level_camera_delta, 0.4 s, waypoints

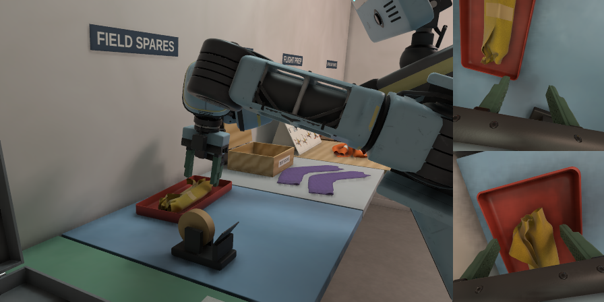R -69 348 1179, -15 99 7, 90 17 -40, 97. L -55 272 936, -10 99 5, 91 11 -39, 60. Base. Camera 1199, 1 21 98, 100 -4 0

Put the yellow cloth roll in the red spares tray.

R500509479500500500468 L549489477500500499500 B500500500
